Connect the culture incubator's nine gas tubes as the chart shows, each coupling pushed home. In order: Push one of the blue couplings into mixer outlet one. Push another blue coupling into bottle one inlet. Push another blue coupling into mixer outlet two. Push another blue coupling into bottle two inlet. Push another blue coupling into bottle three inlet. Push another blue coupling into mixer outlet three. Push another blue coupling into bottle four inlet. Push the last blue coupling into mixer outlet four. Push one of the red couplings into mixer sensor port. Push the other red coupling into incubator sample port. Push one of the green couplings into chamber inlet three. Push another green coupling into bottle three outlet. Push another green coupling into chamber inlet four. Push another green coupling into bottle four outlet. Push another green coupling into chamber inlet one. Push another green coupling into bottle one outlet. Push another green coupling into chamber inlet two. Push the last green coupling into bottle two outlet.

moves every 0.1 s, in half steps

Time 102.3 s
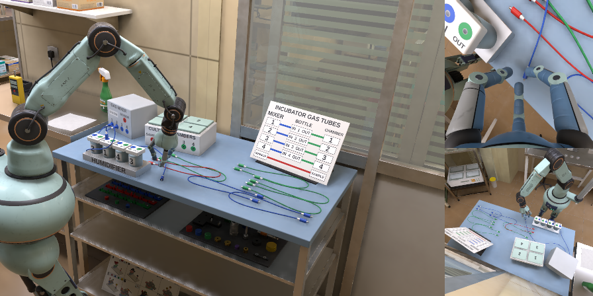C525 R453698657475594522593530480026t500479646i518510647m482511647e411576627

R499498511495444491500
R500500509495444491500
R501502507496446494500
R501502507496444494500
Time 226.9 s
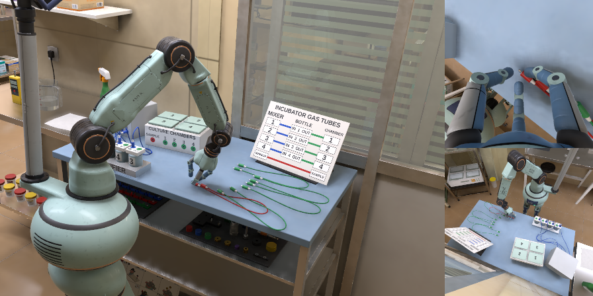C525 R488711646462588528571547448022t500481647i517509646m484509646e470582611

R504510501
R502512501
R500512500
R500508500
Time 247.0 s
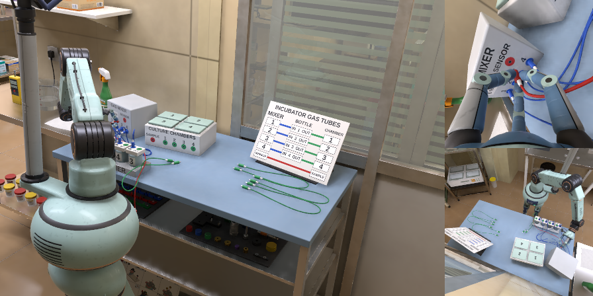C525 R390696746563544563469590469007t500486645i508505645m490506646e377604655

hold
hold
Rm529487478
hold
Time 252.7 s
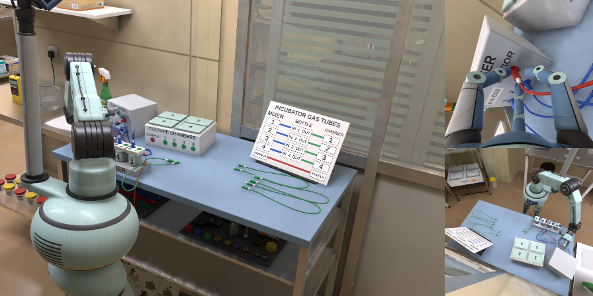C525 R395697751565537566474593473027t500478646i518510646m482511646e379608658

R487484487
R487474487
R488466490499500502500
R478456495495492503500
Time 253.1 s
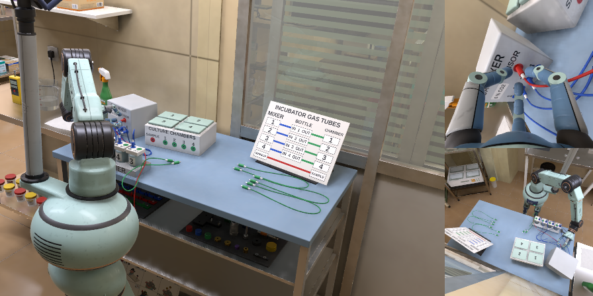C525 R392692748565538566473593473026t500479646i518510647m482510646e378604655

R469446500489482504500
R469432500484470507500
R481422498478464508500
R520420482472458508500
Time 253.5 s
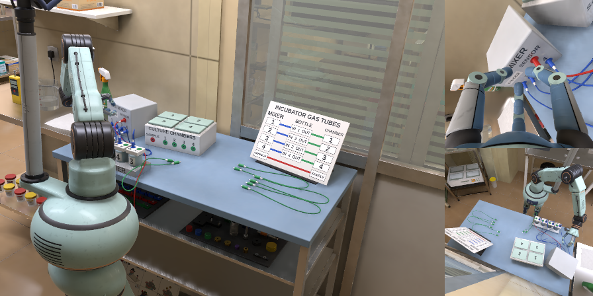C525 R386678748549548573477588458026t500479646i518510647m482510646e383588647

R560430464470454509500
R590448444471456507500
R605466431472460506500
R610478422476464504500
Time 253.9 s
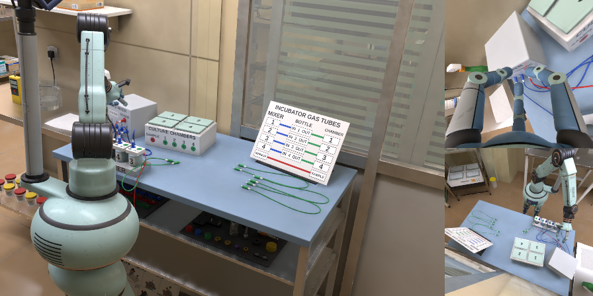C525 R402667737523565572491575435026t500479646i518510647m482510646e403567630

R612486416479466504500
R609494414480468502500
R606500411480470502500
R602506407483472502500
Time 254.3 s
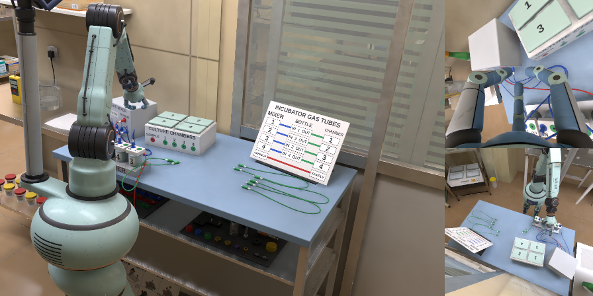C525 R425664719504575566508565425026t500479646i518510647m482510646e417558614

R601512405486474501500
R597518404487474500500
R593524403484476500500
R591530401484476500500
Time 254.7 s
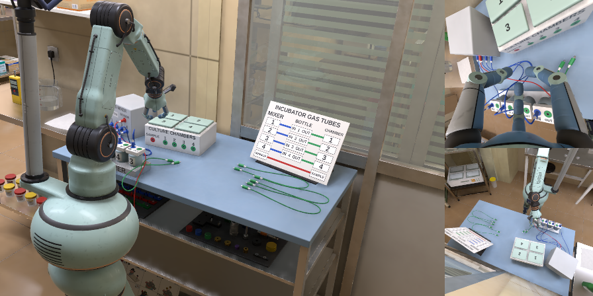C525 R445667698491581558523558422026t500479646i518510647m482510646e424556605

R588534402484476500500i499500499
R583536402486478501500t500503499i494497498m505498498
R579538404489480501500t500502500i498499500m502499500
R569536412489482501500t500504499i495497498m505497498
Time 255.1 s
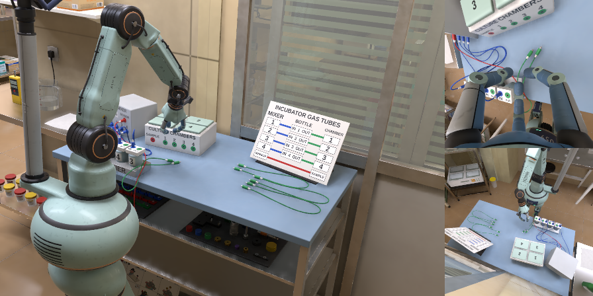C525 R463674676482586548536552422021t500481646i515509646m484509645e433557604

R559532424490484500500t500508497i490494495m510494495
R548526438492486501500t500501500i498499499m502499500
R538522451494490501500t500498501i504502502m496502502
R528516466497492500500
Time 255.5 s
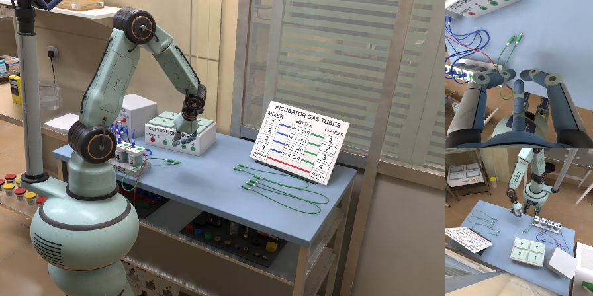C525 R473680662476588542544548424013t500484645i511507644m488507645e441560603

R519510477497494500500
R510504488t500499501
hold
R500502500
hold
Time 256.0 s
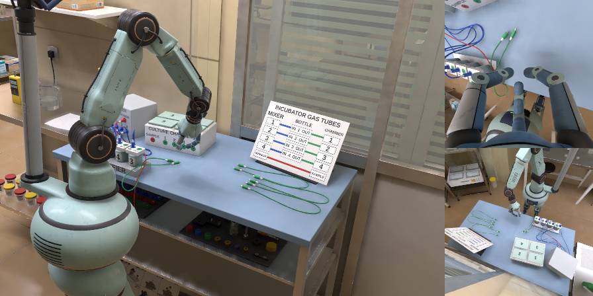C525 R475681658475588540546547425021t500481647i516509646m483509646e443561603

hold
hold
R488506498503496503500t500497500i503502500m498502500
R475516495506490508500
R462526492510486513500
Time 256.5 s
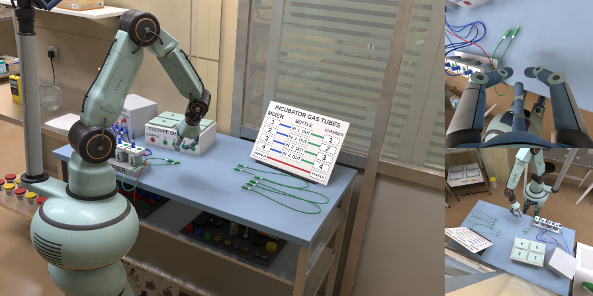C525 R473683658471587541547550427025t500479647i518510646m482511646e444561604

R451532494514482517500
R436542489520476519500
R429552486523474522500
R433556487523474522500
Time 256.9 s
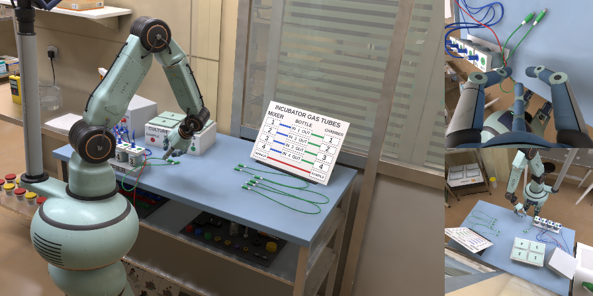C525 R459691656453575546550566444027t500478647i519511646m481511646e453568608

R446552490522478518500
R461546491519482515500
R471542492515486513500
R481532495511492509500
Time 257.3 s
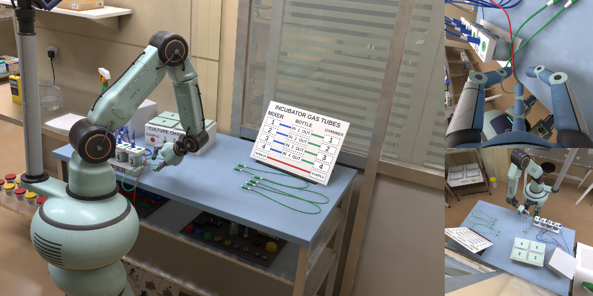C525 R449701654438562548548578461028t500478647i519511646m481511646e466579614

R485524496508494506500
R493512496
hold
R500500500
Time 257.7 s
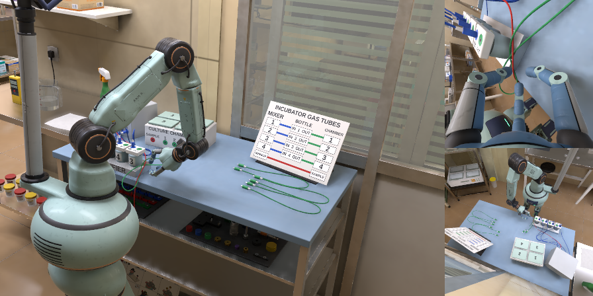C525 R447704653435559548547581465028t500478647i519511646m481511646e469583616

hold
R499500502503498500500t500501500
R494506508509488505500i499499500m500499500
R487512513516480508500
R483516517522474511500
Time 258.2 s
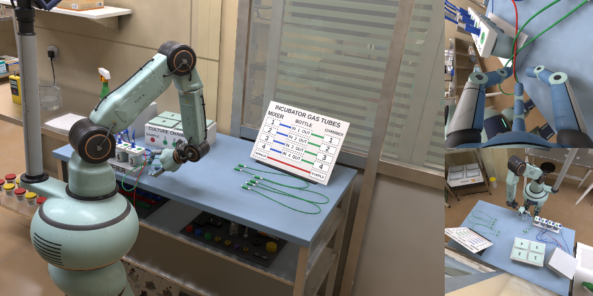C525 R446706655429554546547584474026t500479647i518511646m481511646e472588618

R480516518524470512500
R480516518524470512500
R482514516521474512500
R486510514518480510500
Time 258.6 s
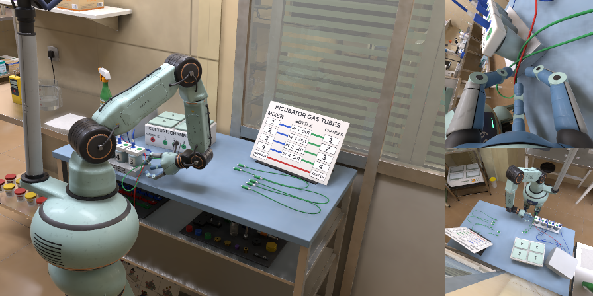C525 R441708658416540537542591499026t500479647i518510646m481510646e476599626

R490508510513486506500
R492506506509490505500
R496504505505492504500
hold
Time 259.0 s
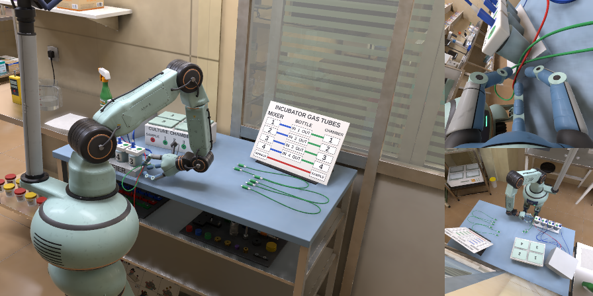C525 R439709660412534532538592509026t500479647i518510646m481510646e476604629

hold
hold
R493502502503502500500
R489504504t500501500
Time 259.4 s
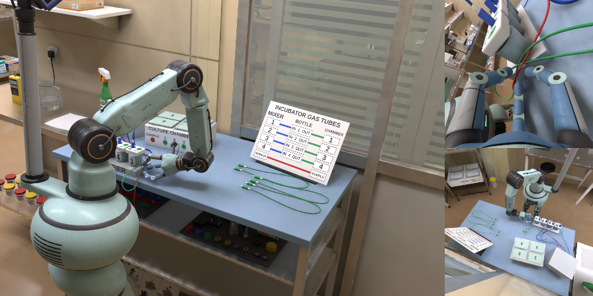C525 R439710660412533533538592510026t500479647i518510646m481510646e476605629

R487506503500502500500t500504498i495498498m504498498
R490504502t500503500i498499500m503499500
R493502502t500503499i497498499m503499499
R496502502t500504499i495497498m505497498
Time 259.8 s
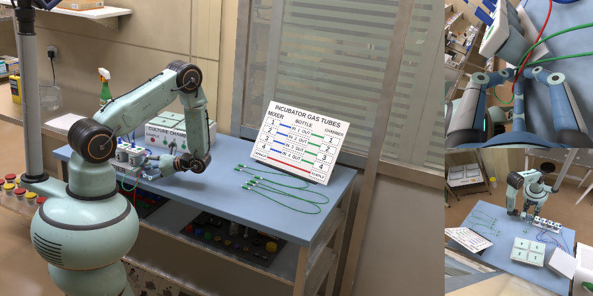C525 R437711661412533533539592510020t500482646i515509646m484509646e476605630

Rt500501500i499500500m500500501
Rt500503499i496498499m503498499
Rt500499501i502501501m498501501
Rt500503499i497498499m503498499
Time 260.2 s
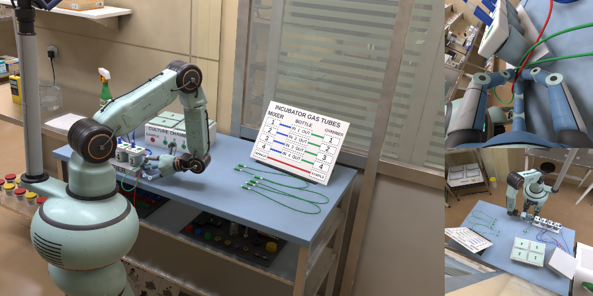C525 R437711661412533533539592510014t500485645i512507645m486508645e476605631

Rt500502502i499499502m501499502
Rt500503501
Rt500503501i499499501m502499501
Rt500505500i497498501m504498500
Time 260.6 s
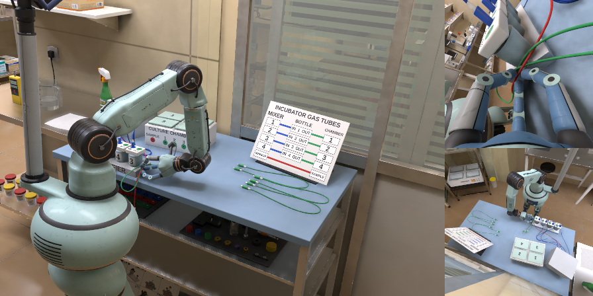C525 R437711661412533533539592510011t500487647i511507646m487507647e476605630

Rt500505500m505497500
Rt500506500i496498501
Rt500507499i496497500m506497499
Rt500508499i495496500m507496499
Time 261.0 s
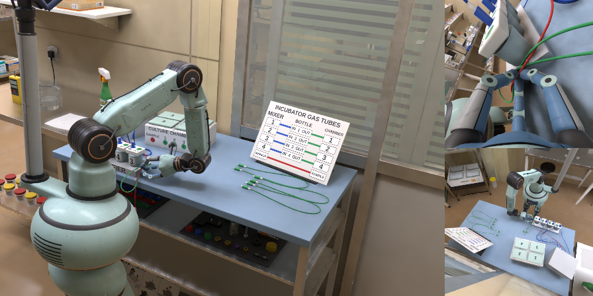C525 R437711661412533534539592510006t500490648i509506648m489506648e476605630

Rt500503498i494496499
Rt500504498i497497498m504497498
Rt500510496i492494496m509494495
Rt500514494i488492493m513493492
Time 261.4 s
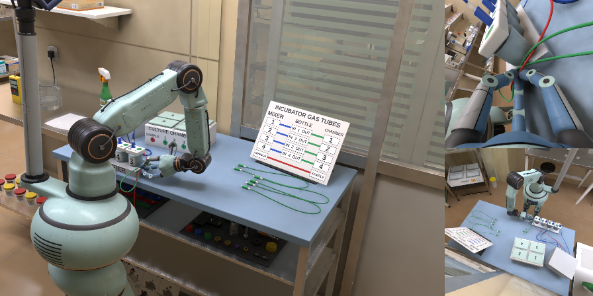C525 R437711661412533534539592510004t500490649i507506648m491505649e476605630

hold
Ri489492493
hold
hold
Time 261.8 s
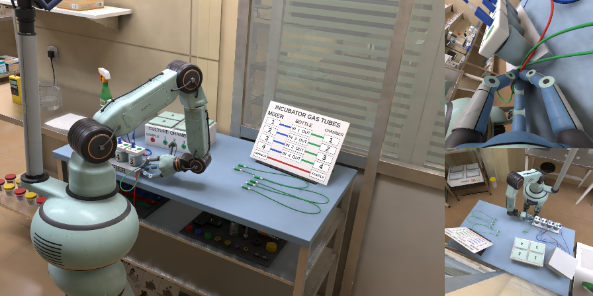C525 R437711661412533534539592510001t500492649i507506648m494505647e476605630

hold
Rm509493494
hold
hold
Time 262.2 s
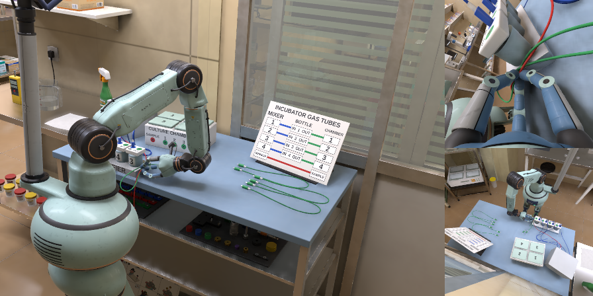C525 R437711661412533534539592510001t500492649i507506648m494505647e476605630

R499496502494500501500
R502492501490502500500
R506486499486502501500
R508482499482502500500t500511495i490493494m508494495
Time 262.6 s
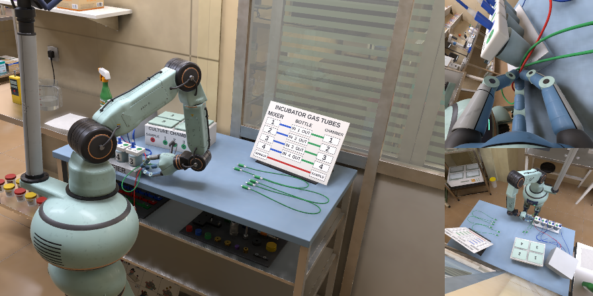C525 R437709661412535532538592503001t500492649i507506648m494505647e475603630

R513474500477504499500t500509496i493494496m505495497
R516466503474504500500t500508496
R519460505477502494500m505495497
R521456506485500487500
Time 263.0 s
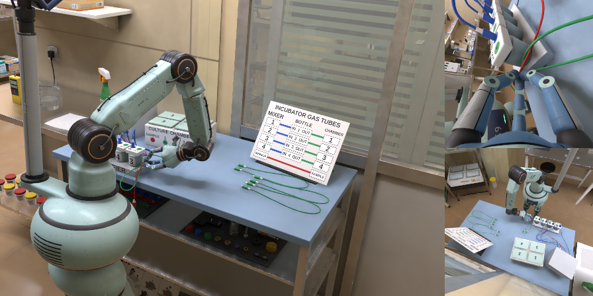C525 R441702661414542528540591486001t500492649i507506648m494505647e471594628

R519454508491496482500
R517454511495492481500
R517454514499488479500
R516456515499484479500
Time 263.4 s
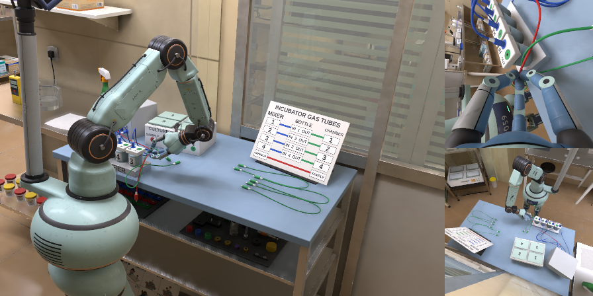C525 R445692663420556521554583485001t500492649i507506648m494505647e462582624

R514458514498482480500
R513462516498480480500
R510468516497480482500
R507474514497482485500
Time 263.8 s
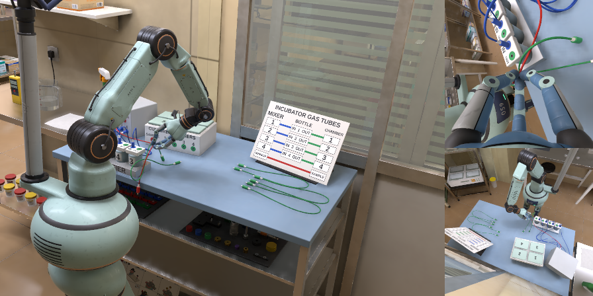C525 R448685666427567509567574493001t500492649i507506648m494505647e454576623

R507480511497484487500
R505482509498486490500
R504486508499490492500
R503490505499494494500
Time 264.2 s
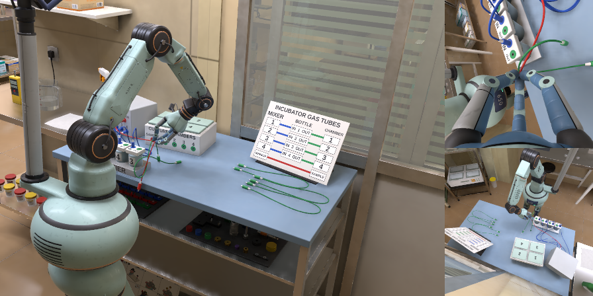C525 R449681668432573501573568499001t500492649i507506648m494505647e450573623

R502496501500496497500
hold
hold
hold
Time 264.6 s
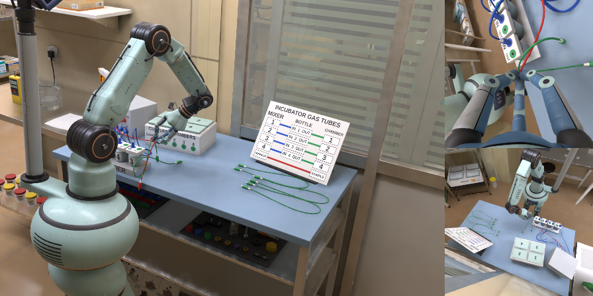C525 R449680668433574500574567500001t500492649i507506648m494505647e449573623

hold
hold
hold
R502492504500500497500
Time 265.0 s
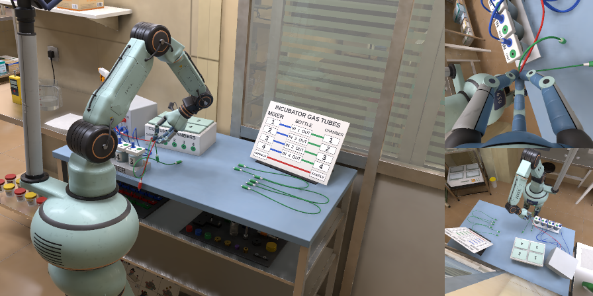C525 R449680668433574500574567500001t500492649i507506648m494505647e450573623

R505484509501498496500
R507478514501496493500
R509474518499494492500
R509472520500492490500
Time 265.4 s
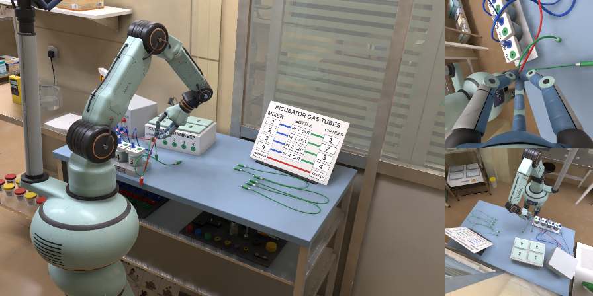C525 R451676671437577498577563502001t500492649i507506648m494505647e447571622

R512472523500490490500
R512474520502488491500
R509478518501490493500
R506484515499492494500
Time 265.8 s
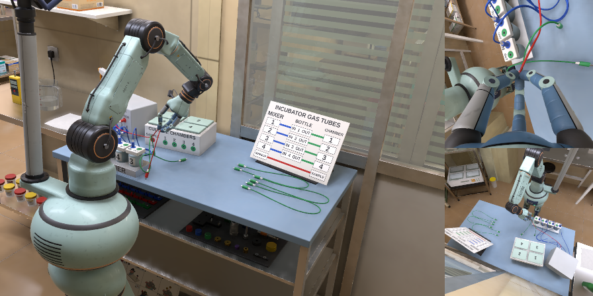C525 R453671675442582494581558509001t500492649i507506648m494505647e445571623

R505490512501494496500
R502496507
R502498501
hold
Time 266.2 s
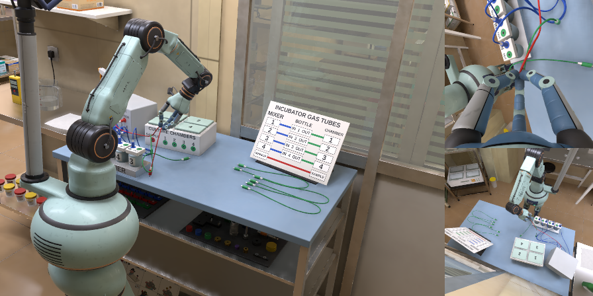C525 R454669677444583493582556511001t500492649i507506648m494505647e444571624

hold
R500498503500494497500
R503496505500488497500
R504494508501484496500
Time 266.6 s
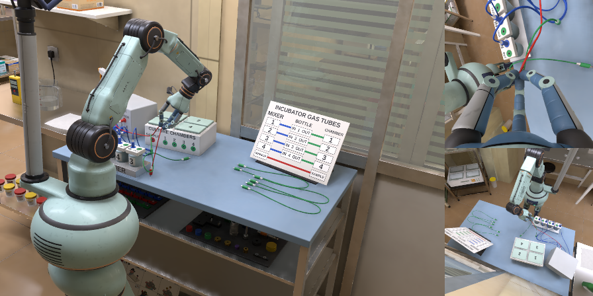C525 R454669677446583491582555515001t500492649i507506648m494505647e444571624

R505492509499480494500
R505490509501474493500
R507492511502472491500
R507494511504470493500
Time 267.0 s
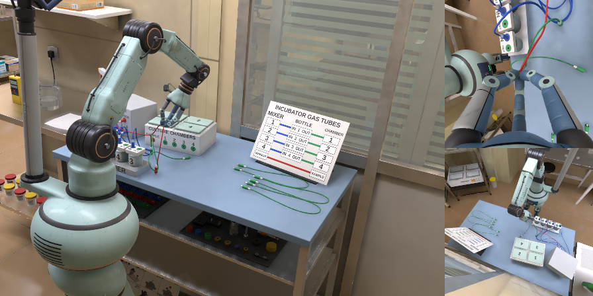C525 R456667679453586482581551530001t500492649i507506648m494505647e443572627

R508496509502468494500
R508500506502470494500
R507502504504470493500
R506502502505472494500
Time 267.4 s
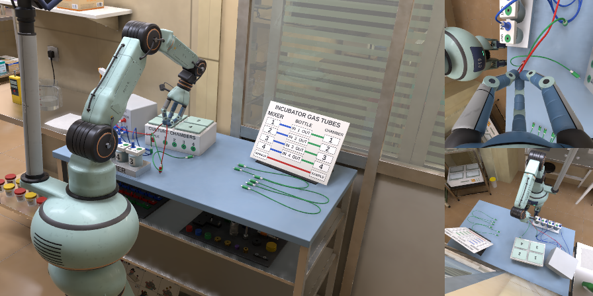C525 R458667680462589474574546549001t500492649i507506648m494505647e441574630

R506504499504474495500i494494496
R506504499504478495500
R504504501504482495500
R504502501503486497500
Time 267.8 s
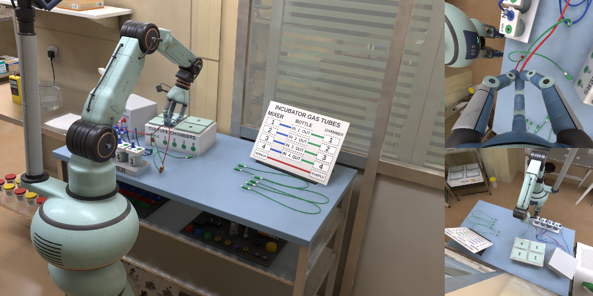C525 R459668680470591471566542562001t500492649i507506648m494505647e440573630

R503502500501490498500
hold
hold
hold
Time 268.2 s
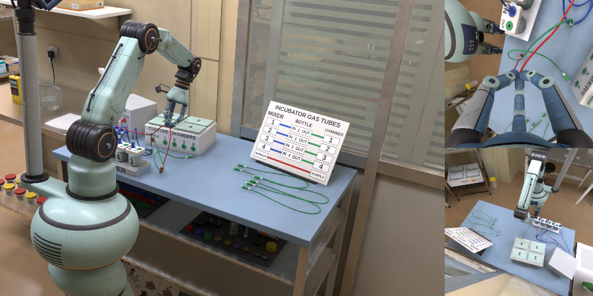C525 R460668680472591471564541565001t500492649i507506648m494505647e440574631

R492500501500502500500
R483502502500506500500
R476502501501510498500
R469500500501512498500
